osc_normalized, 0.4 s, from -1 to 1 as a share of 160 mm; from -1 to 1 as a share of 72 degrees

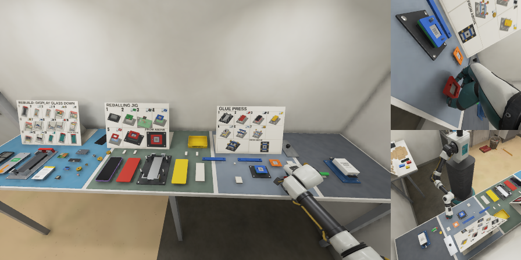R 420 -583 22, -7 -42 -90, 98 -20 1, 30, tips 15 14 125, 15 75 125, 6 43 73, -10 40 65, -21 39 59. Base. Camera 91 -21 657, 79 -14 -60, -17 -99 0

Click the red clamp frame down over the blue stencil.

[0.023, 0.027, 0.108, 0.000, 0.000, 0.000, 0.70, 0.004, 0.069, -0.015, 0.005, -0.059, -0.018, 0.000, 0.000, -0.024, 0.000, 0.000, -0.018, 0.006, 0.006, -0.021, 0.000, 0.000, 0.000]
